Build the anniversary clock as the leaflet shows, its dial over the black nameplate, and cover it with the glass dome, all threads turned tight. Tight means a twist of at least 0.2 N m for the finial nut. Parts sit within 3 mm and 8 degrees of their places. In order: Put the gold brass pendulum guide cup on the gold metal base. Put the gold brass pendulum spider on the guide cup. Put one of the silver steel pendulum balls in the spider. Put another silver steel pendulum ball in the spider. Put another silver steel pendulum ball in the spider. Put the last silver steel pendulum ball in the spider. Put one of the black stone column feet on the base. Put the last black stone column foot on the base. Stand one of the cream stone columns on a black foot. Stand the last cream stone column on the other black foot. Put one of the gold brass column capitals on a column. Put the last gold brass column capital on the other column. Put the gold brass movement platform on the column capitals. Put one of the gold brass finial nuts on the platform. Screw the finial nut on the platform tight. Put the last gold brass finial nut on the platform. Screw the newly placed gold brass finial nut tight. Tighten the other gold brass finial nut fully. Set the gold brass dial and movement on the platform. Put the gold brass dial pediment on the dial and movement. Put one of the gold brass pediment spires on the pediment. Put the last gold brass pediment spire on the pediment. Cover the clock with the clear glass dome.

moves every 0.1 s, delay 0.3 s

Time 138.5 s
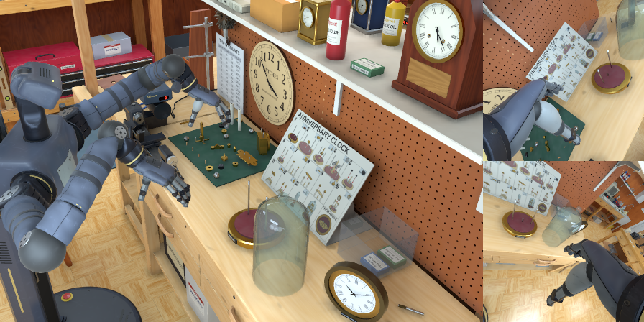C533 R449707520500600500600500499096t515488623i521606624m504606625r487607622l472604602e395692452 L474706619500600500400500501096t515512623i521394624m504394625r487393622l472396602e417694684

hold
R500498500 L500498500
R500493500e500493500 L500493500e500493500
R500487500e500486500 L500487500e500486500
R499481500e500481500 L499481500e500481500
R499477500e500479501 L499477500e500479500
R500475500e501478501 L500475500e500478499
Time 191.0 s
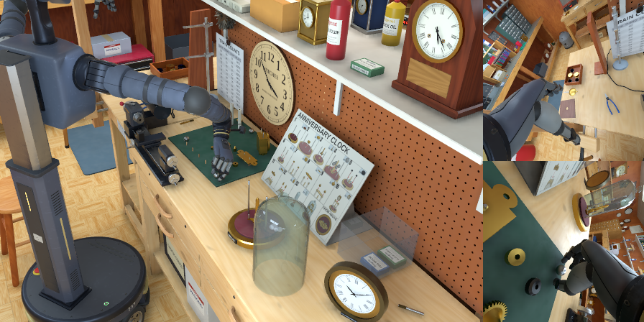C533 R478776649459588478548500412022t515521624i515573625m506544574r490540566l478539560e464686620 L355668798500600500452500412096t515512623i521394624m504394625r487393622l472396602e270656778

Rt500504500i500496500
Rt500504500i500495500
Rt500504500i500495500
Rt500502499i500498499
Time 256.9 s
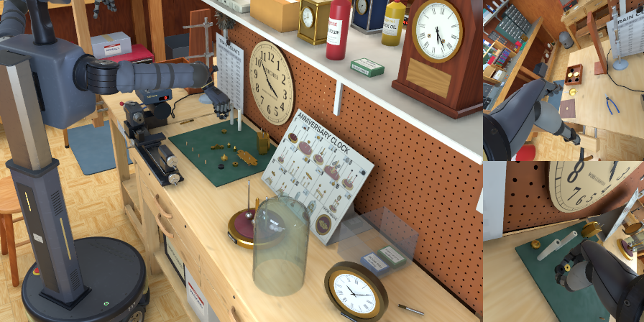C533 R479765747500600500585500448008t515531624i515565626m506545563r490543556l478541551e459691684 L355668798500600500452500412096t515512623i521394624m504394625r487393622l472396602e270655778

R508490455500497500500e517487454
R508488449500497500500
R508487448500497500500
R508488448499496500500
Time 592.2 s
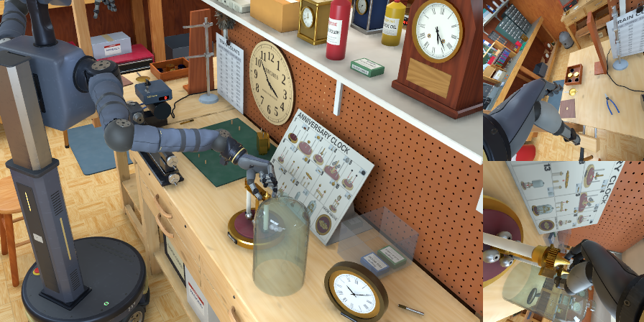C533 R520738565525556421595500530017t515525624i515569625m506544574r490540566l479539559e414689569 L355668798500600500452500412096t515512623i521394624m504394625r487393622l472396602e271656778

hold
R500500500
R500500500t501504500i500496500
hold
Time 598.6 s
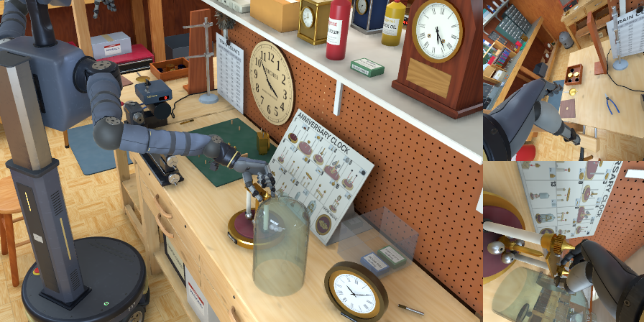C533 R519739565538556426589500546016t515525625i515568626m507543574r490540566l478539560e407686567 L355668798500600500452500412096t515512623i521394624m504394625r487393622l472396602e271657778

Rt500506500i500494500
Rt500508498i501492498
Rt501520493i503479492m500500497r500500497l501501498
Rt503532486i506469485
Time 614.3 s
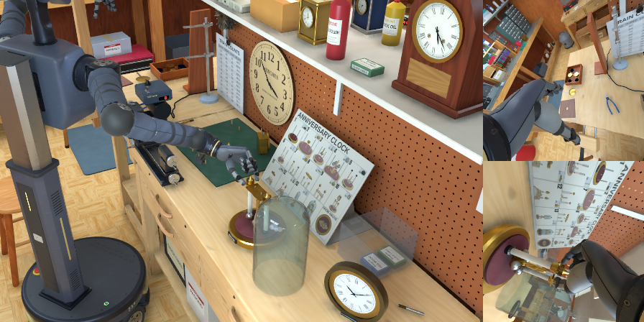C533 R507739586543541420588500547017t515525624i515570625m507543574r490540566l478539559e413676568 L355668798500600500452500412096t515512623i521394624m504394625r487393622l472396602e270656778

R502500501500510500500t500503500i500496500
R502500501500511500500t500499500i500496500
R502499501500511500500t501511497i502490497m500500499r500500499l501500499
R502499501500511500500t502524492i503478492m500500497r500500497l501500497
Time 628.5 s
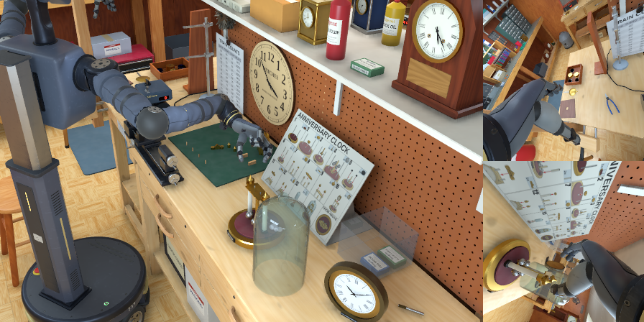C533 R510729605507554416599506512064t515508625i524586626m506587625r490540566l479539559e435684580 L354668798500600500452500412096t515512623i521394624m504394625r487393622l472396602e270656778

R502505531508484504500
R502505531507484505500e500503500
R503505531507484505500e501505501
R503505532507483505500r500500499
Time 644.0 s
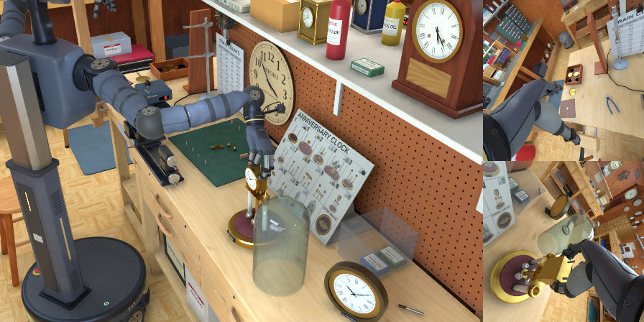C533 R513722575478597489545500411050t514514624i524579626m507579625r490543556l478542550e435685580 L354668798500600500452500412096t515512623i521394624m504394625r487393622l472396602e270656778

hold
R500498500
R499496500
hold
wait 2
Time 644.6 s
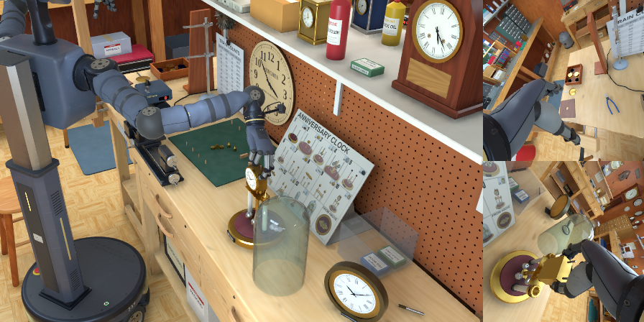C533 R513722575478597489545500411050t515514624i524579626m507579625r490543556l478542550e435684580 L355668798500600500452500412096t515512623i521394624m504394625r487393622l472396602e270656778

R500498500
hold
hold
hold
R500499500
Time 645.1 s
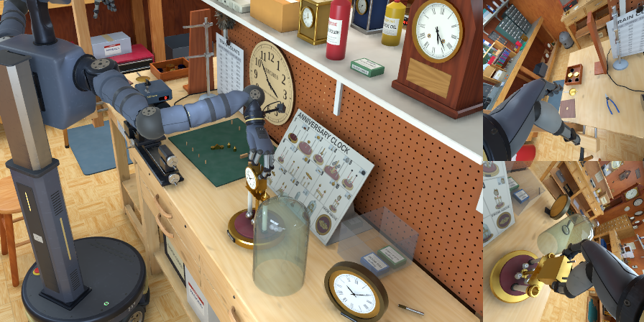C533 R513722574478597490545501411050t515514624i524579626m507579625r490543556l478542550e435684580 L355668798500600500452500412096t515512623i521394624m504394625r487393622l472396602e270656778

R500500500
R499501500
R499502501
R499502501
R500503500501500500500
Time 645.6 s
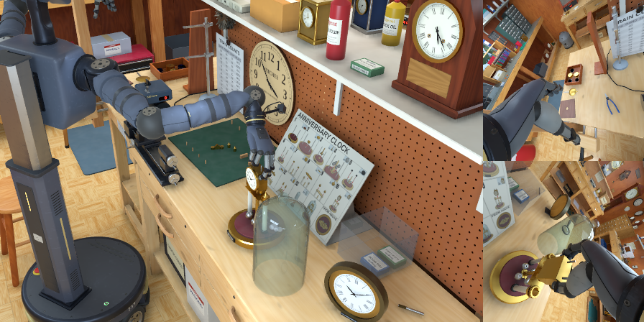C533 R514722574478597489545501411050t515514624i524579626m507579625r490543556l478542550e435684580 L355668798500600500452500412096t515512623i521394624m504394625r487393622l472396602e270656778

hold
R500499500500500500500
hold
hold
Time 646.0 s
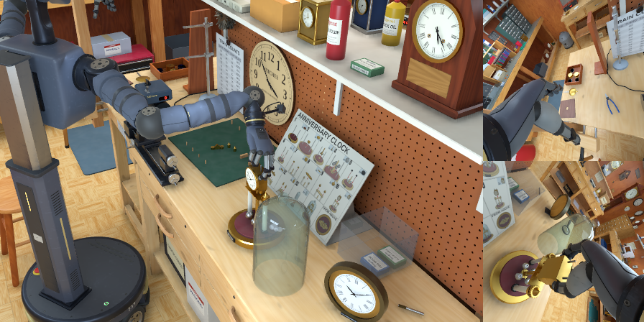C533 R513722574478597490545501411050t515514624i524579626m507579625r490543556l478542550e435685580 L354668798500600500452500412096t515512623i521394624m504394625r487393622l472396602e270656778

hold
hold
hold
R500498500
R500496500
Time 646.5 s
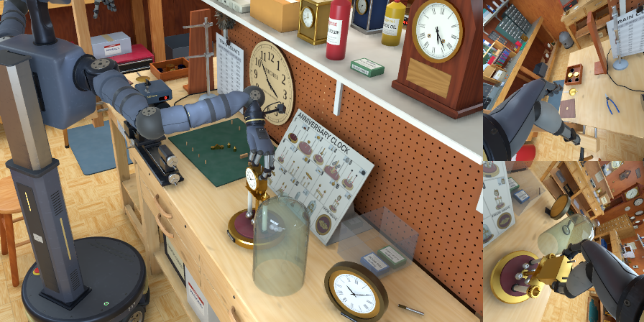C533 R513722574478597490545500411050t515514624i524579626m507579625r490543556l478542550e435684580 L354668798500600500452500412096t515512623i521394624m504394625r487393622l472396602e270656778

hold
R499497501
hold
hold
Rt502535491i498482496
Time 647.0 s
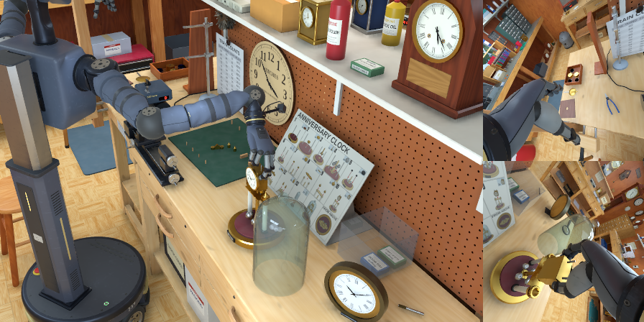C533 R514722574478597490545501411050t516514624i524579626m507579625r490543556l478542550e435684580 L355668798500600500452500412096t515512623i521394624m504394625r487393622l472396602e270656778

hold
R499499501
R499500501
R499501501
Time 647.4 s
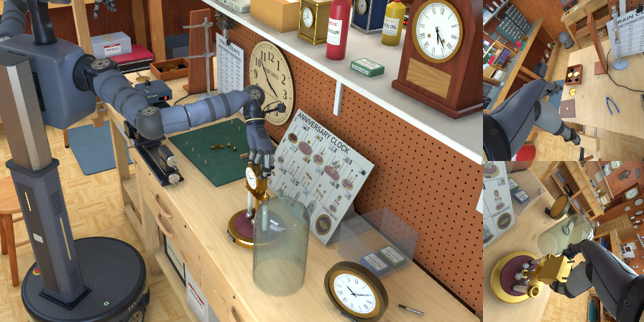C533 R513722574478597490545501411050t515514624i524579626m507579625r490543556l478542550e435684580 L355668798500600500452500412096t515512623i521394624m504394625r487393622l472396602e270656778

R500501500
R500501500
R499502501
R500503500
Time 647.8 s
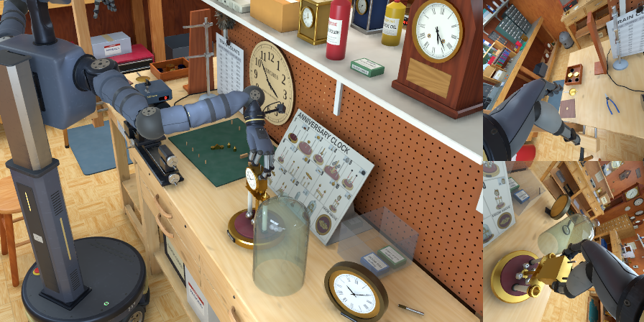C533 R513722575478597490545501411050t515514624i523579625m507579625r490543556l478542550e435684580 L355668798500600500452500412096t515512623i521394624m504394625r487393622l472396602e270656778

R500503500
hold
R500499500
hold
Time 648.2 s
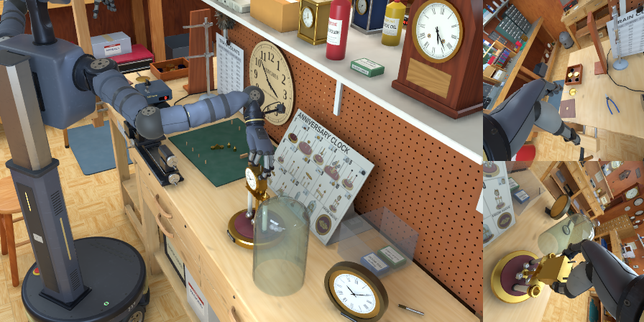C533 R513722575479597490545500411050t515514624i523579625m507579625r490543556l478542550e435684580 L354668798500600500452500412096t515512623i521394624m504394625r487393622l472396602e270656778

R500500500
hold
hold
hold
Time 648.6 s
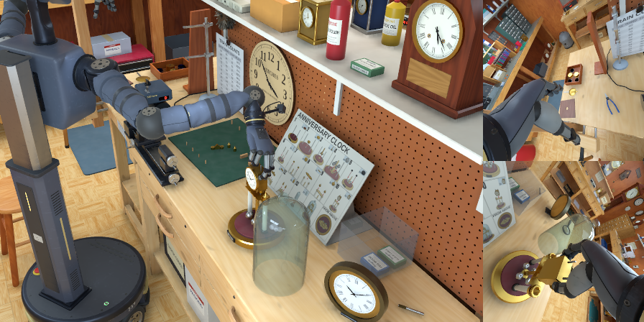C533 R513722575478597490545501411050t515514624i523579625m507579625r490543556l478542550e435684580 L355668798500600500452500412096t515512623i521394624m504394625r487393622l472396602e270656778

R500498500
R500496500
hold
hold
hold
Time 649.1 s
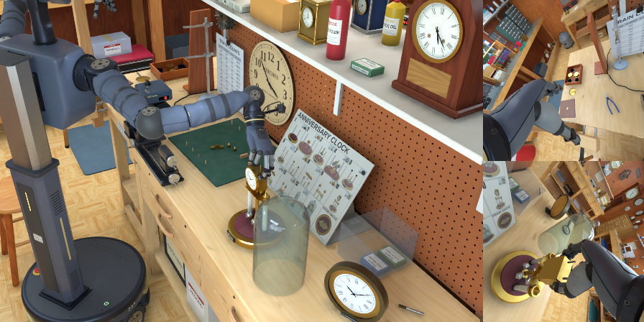C533 R513722575478597490545501411050t515514624i523579625m507579625r490543556l478542550e435684580 L355668798500600500452500412096t515512623i521394624m504394625r487393622l472396602e270656778

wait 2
R499498500
R498498499500501501500
R498499499
R499501500
hold
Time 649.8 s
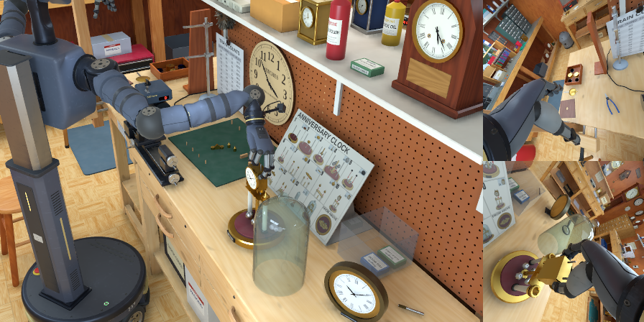C533 R513722575478597490545501410050t515514624i523579625m507579625r490543556l478542550e435684580 L355668798500600500452500412096t515512623i521394624m504394625r487393622l472396602e270656778

R500501500
R499502500
R499501501
hold
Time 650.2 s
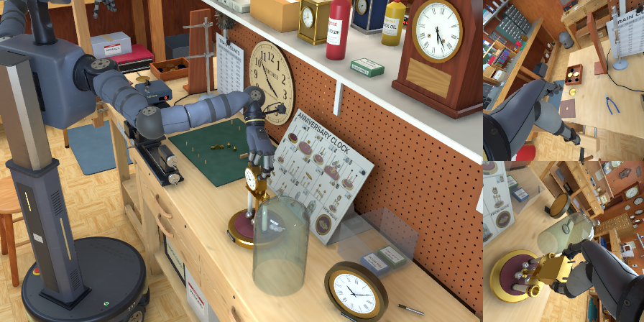C533 R513722574477597490544501410050t515514624i523579625m507579625r490543556l478542550e435684580 L355668798500600500452500412096t515512623i521394624m504394625r487393622l472396602e270656778

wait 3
R500499500
R500501500
R499502500
R499501500
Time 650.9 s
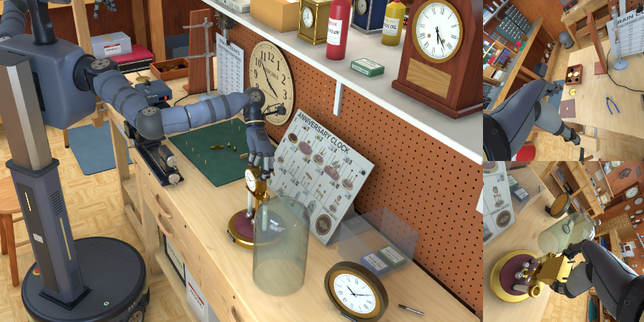C533 R513723574477597490544501410050t515514624i523579625m507579625r490543556l478542550e435684580 L355668798500600500452500412096t515512623i521394624m504394625r487393622l472396602e270656778

hold
hold
R499500500t501518497i499491499m500491498
Rt500501500i500499500m500499500
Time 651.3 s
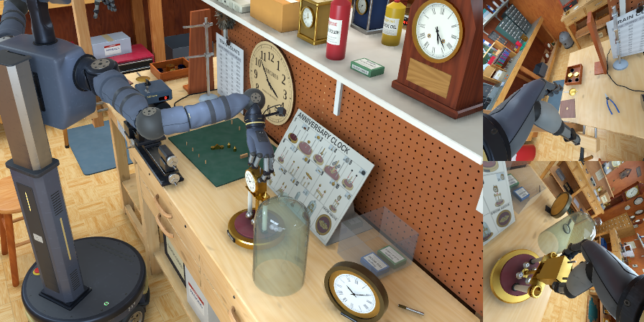C533 R513724574477597490544501410050t515514624i523579625m507579625r490543556l478542550e435685580 L355668798500600500452500412096t515512623i521394624m504394625r487393622l472396602e270656778

Rt500499500i500502500m500501500
Rt500498500i500503500m500503500
Rt500497500i500504500m500504500
R500500500t500492500i500507500m500508500r500499502l500499501
Rt500493500m500508500r500496504l501498505
Rt500496500i500502500m500505500r500499505l500498504
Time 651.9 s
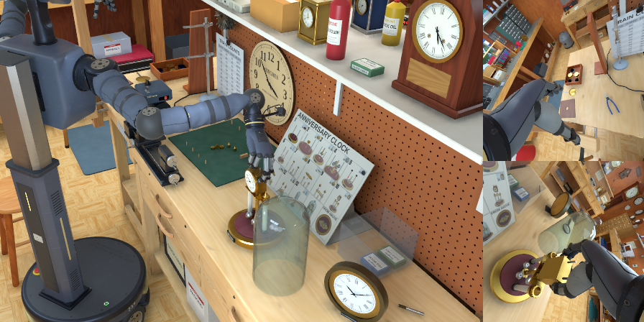C533 R513724574477597490544501410055t515511624i524582625m507582625r490543556l478542550e435685580 L354668798500600500452500412096t515512623i521394624m504394625r487393622l472396602e270656778

Rt500501500m500499500r500499503l501498504
Ri500499500r500501505l500499504
hold
Rl500500504
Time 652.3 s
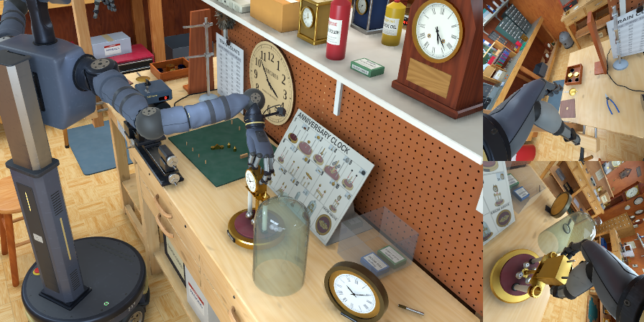C533 R513725574477597490544501410068t515505624i524587625m507589625r490541560l478540554e435685580 L354668798500600500452500412096t515512623i521394624m504394625r487393622l472396602e270656778

Rr500500502l501500502
hold
R500496500r500499501
R500489500r500499501
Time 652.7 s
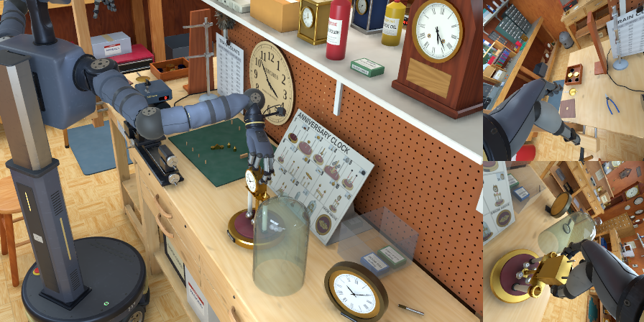C533 R513724574477597490544501410065t515507624i524587625m507587625r490541564l478539559e435685580 L354668798500600500452500412096t515512623i521394624m504394625r487393622l472396602e270656778

R500483500
R499482501
R499478503500498500500t500509500i500491500m500492500
R500470506501496500500t500512500i500488500m500488500
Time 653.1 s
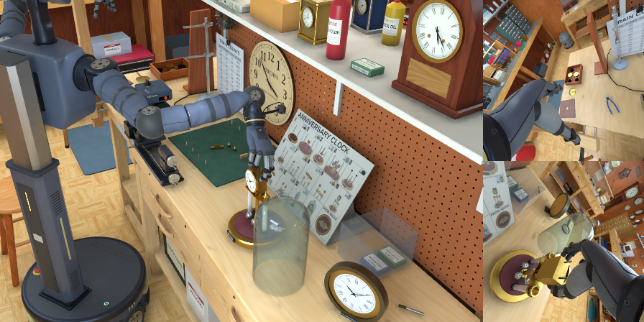C533 R513721574477597490544501410065t515507624i524587625m507587626r490540566l479539559e435684580 L355668798500600500452500412096t515512623i521394624m504394625r487393622l472396602e270656778

R500472510501494500500t500512500i500488500m500488500e501488500
R500482514500492500500t500510500i500488500m500487500e498487498
R500493514500492500500t500509500i500495500m500494500e496490496
R499500513501493500500t500508500i500495500m500494500e495493498
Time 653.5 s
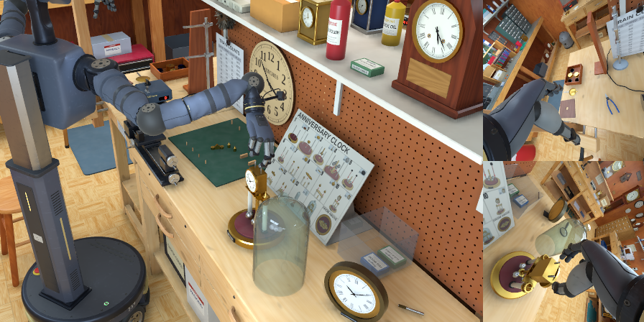C533 R513710576478597490548502412048t515515624i524577625m507578626r490540566l479539559e436682580 L355668798500600500452500412096t515512623i521394624m504394625r487393622l472396602e270656778

R500504515501491500500t500503500i500497500e494498496
R500507520502488499500i500498500e495501496
R499510525502485499500t501508498i499494499m499494498r500500498l500500499
R498511528502483500500t500504499i500498499m500497499r500500499l500501500
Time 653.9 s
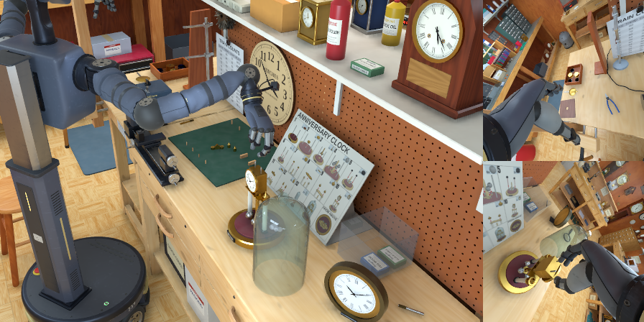C533 R513708582480597488558502418029t515525624i524569625m507569626r490540566l479539559e435677579 L354668798500600500452500412096t515512623i521394624m504394625r487393622l472396602e270656778

R498510530502483500500t500501500i501500500m500501500r500500501l500500501
R497511530502483499500t500497501i501502501m500503501r500500501l500500501
R497512530502482499500t500497501
R497511529502482500500
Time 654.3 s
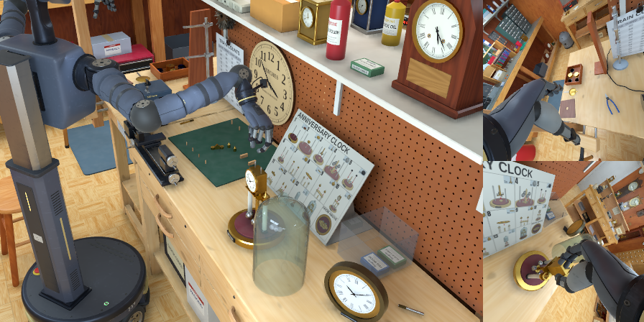C533 R513712595484598485578503437020t515530623i524565625m506565625r490540565l479539559e432678578 L354668798500600500452500412096t515512623i521394624m504394625r487393622l472396602e270656778

R496511529502482500500
R495511529502482500500
R495511529502482500500e498506499
R495511528502482500500e498507499
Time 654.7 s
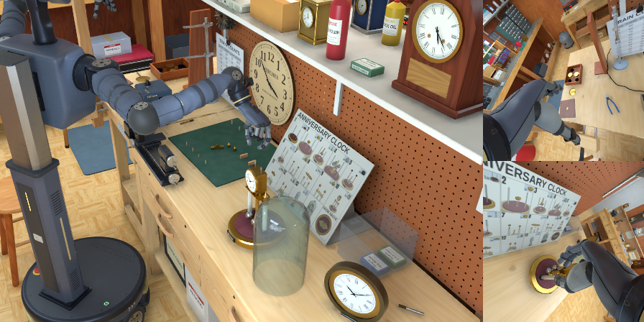C533 R512717607488598484590504458024t515527624i524567626m506567625r490540566l479539560e431679577 L354668798500600500452500412096t515512623i521394624m504394625r487393622l472396602e270656778

R495512528502482500500e497505498
R494512528502483500500e500502500
R493512528502483500500e501503501
R493511528503482500500
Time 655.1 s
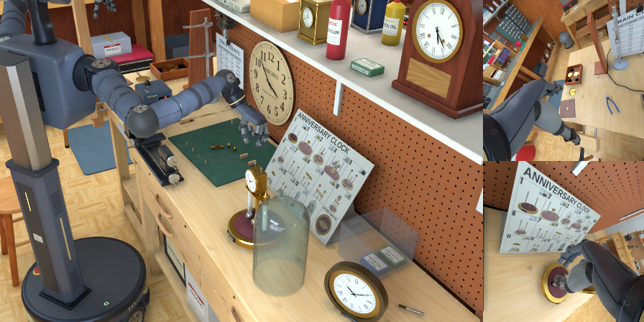C533 R510722620493598484599505485025t515527624i524567626m506567625r490540566l479539560e430681576 L354668798500600500452500412096t515512623i521394624m504394625r487393622l472396602e270656778

R493511528503482500500
R492512527502482500500
R491512528502482501500
R492512528502482501500
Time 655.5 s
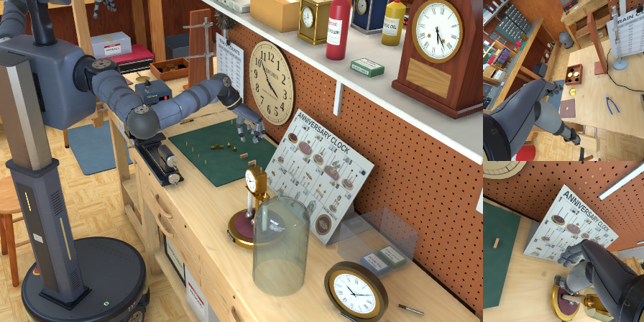C533 R507728634498599486599505515025t515527624i524567626m506567625r490540566l479539560e430682576 L354668798500600500452500412096t515512623i521394624m504394625r487393622l472396602e270656778

R491512527502482500500
R491512527502482500500e505504504
R490512527502483501500
R490512527502483501500
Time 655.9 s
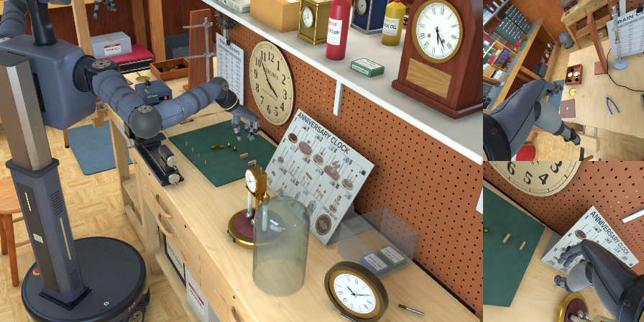C533 R503733645500599487592505539025t515527624i524567626m506567625r490540566l479539560e431682577 L354668798500600500452500412096t515512623i521394624m504394625r487393622l472396602e270656778

R489513527502482501500
R489512527502482501500
R489512526502482501500
R488512525502482501500e510502508
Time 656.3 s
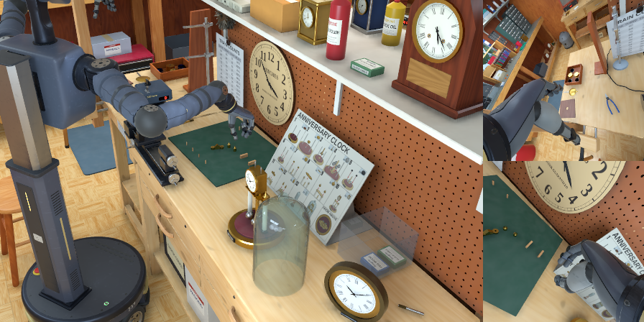C533 R499738657502599490578505562025t515527624i524567626m506567625r490540566l479539560e434683579 L354668798500600500452500412096t515512623i521394624m504394625r487393622l472396602e270656778

R488512526502482501500
R488512527502483501500
R487513526501483501500
R486513526501482501500
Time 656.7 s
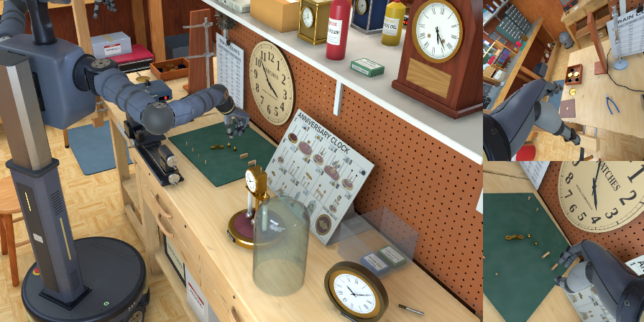C533 R494744669503600493558504582025t515527624i524567626m506567625r490540566l479539560e439682583 L354668798500600500452500412096t515512623i521394624m504394625r487393622l472396602e270656778

R486513526502482501500
R486512525502482501500
R486512525501482502500
R485513526501482502500
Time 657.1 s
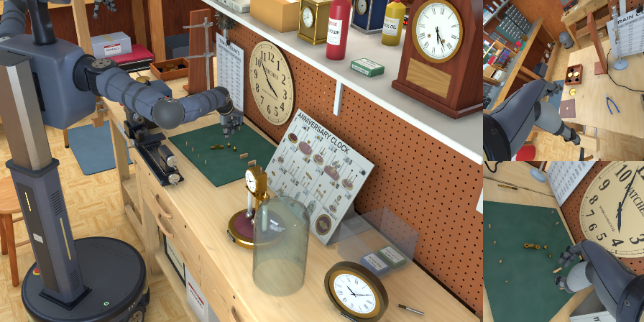C533 R488750681503600496533503594025t515527624i524567626m506567625r490540566l479539560e446681589 L354668798500600500452500412096t515512623i521394624m504394625r487393622l472396602e270656778

R485513525502483501500
R485512523501484501500
R488509520501486501500
R491507514501490501500
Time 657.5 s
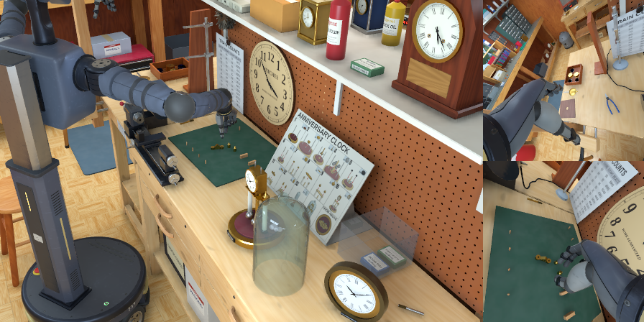C533 R482756692501600498506502600025t515527624i524567626m506567625r490540566l479539560e454681598 L354668798500600500452500412096t515512623i521394624m504394625r487393622l472396602e270656778

R494508509501494501500
R496512506500496500500
R497515503500497500500
R498515501
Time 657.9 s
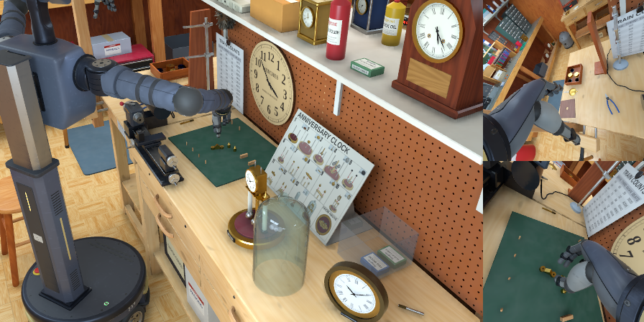C533 R477760700500600500488500599025t515527624i524567626m506567625r490540566l479539560e459680607 L354668798500600500452500412096t515512623i521394624m504394625r487393622l472396602e270656778

R500511500
hold
hold
hold
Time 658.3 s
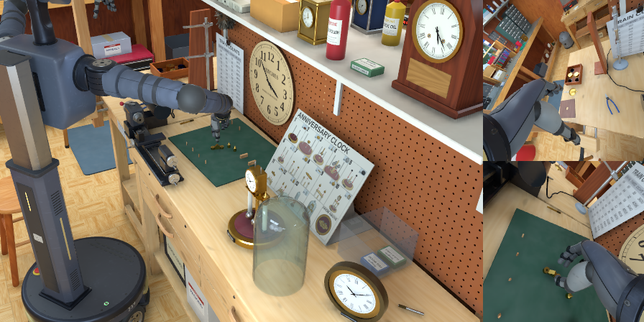C533 R476766702500600500484500599025t515527624i524567626m506567625r490540566l479539560e462680612 L354668798500600500452500412096t515512623i521394624m504394625r487393622l472396602e270656778

R500505500
R500512500
R500515500
R501515501
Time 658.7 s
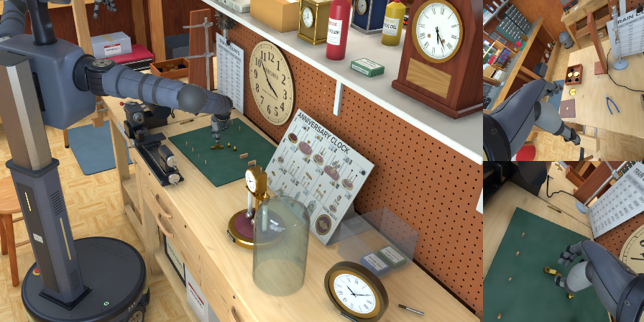C533 R476767701500600500484500599025t515527624i524567626m506567625r490540566l479539560e462680612 L354668798500600500452500412096t515512623i521394624m504394625r487393622l472396602e270656778

R500514500
R500512499
R500507500
hold
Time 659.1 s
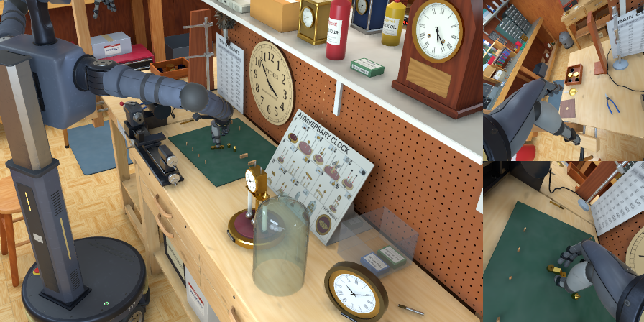C533 R476773702500600500484500599025t515527624i524567626m506567625r490540566l479539560e463681615 L354668798500600500452500412096t515512623i521394624m504394625r487393622l472396602e270656778

hold
Rt500505500i500494500m500496500
Rt500506500m500495500
Ri500493500m500495500
Rt500505500i499493500m500495500
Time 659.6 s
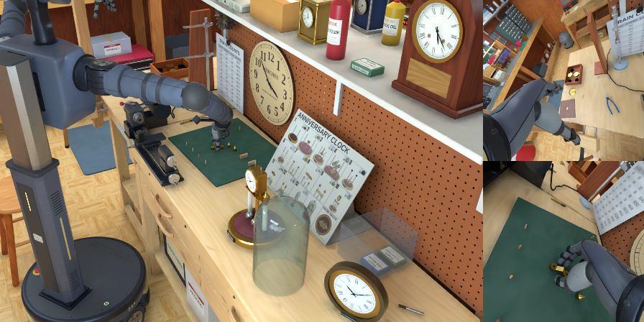C533 R476776702500600500484500599024t515527624i524567626m506567625r490540566l479539560e464681617 L354668798500600500452500412096t515512623i521394624m504394625r487393622l472396602e270656778

Rt500504500i499493500m500495500
Rt500504500i500493499m500495500
Rt499500500i500498499m500495500
Rm500495500
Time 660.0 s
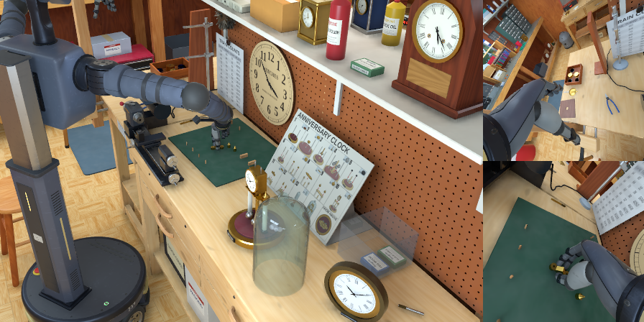C533 R476776702500600500484500599012t515533624i524559626m506561625r490540566l479539560e464681617 L354668798500600500452500412096t515512623i521394624m504394625r487393622l472396602e270656778

Rt500505499i499496499m500499499
Rt501512497i499494499m500498498r500500498l500500498
Rt502517495i498492498m500496497r500500497l501500497
Rt502517494i498492497m500494497
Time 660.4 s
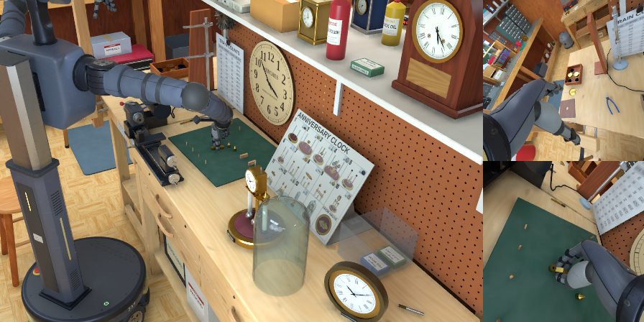C533 R476776702500600500484500599008t515533625i524556626m506556626r490540566l479539560e464681617 L354668798500600500452500412096t515512623i521394624m504394625r487393622l472396602e270656778

Ri498491496m499492496r500500497l501501497
R500498500r500500497
R500494500l500500498
R500489500i498491497m500493497r500500497l500500498
